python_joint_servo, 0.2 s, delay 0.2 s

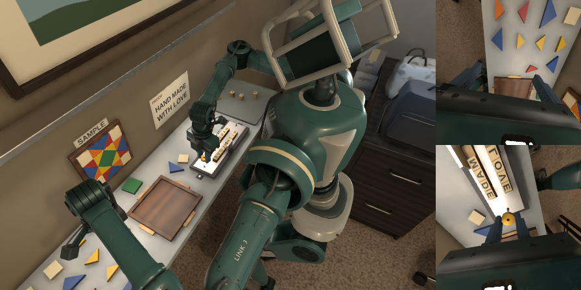R joints 96 0 -99 100 -86 80 -162, 335 85 83, 0 0 -100, -99 17 0, 27. L joints 97 95 -85 109 -87 101 -84, 335 484 164, 1 0 -100, 99 -16 1, 110. Torso joints 334. Base. Camera -19 585 802, 35 -59 -73, -87 -50 -1
right.servo_j([1.677, 0.008, -1.723, 1.742, -1.494, 1.401, -2.825])
right.gripper.move(0.027)
left.servo_j([1.692, 1.652, -1.481, 1.905, -1.514, 1.764, -1.474])
left.gripper.move(0.110)
torso.move(0.334)
base.move(0.000, 0.000, 0.000)

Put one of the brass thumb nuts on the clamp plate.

right.servo_j([1.652, 0.002, -1.749, 1.735, -1.522, 1.379, -2.823])
right.gripper.move(0.014)
